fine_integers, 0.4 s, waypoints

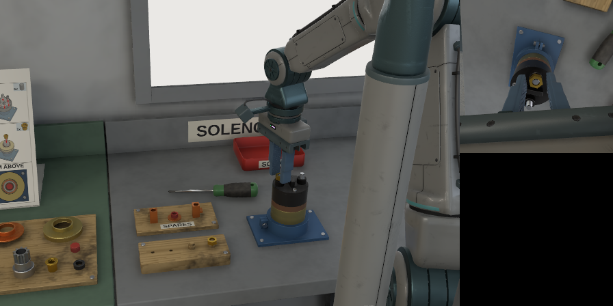R 484 145 139, 0 0 -100, 90 45 0, 27. Base. Camera -545 326 730, 88 -7 -47, -6 -100 3
48375,14515,13865,-16536,-26711,-3,2717,0,0,0

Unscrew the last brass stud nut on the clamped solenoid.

48365,14531,13871,-26844,-16343,5,2717,-12,1,-3
